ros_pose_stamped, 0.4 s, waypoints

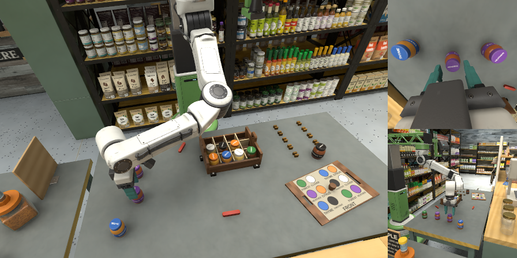R 772 -327 75, 0 0 -100, -100 1 0, 54. Base. Camera 1214 -148 689, -75 9 -66, 17 98 -7
pose: {position: {x: 0.7715, y: -0.3268, z: 0.0754}, orientation: {x: 0.705, y: -0.709, z: -0.001, w: 0.000}}
gripper: {position: 0.0538}
base: {forward: 0.0000, left: 0.0000, turn_left: 0.000}

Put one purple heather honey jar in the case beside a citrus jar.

pose: {position: {x: 0.7712, y: -0.3269, z: 0.0609}, orientation: {x: 0.705, y: -0.709, z: 0.001, w: 0.000}}
gripper: {position: 0.0125}
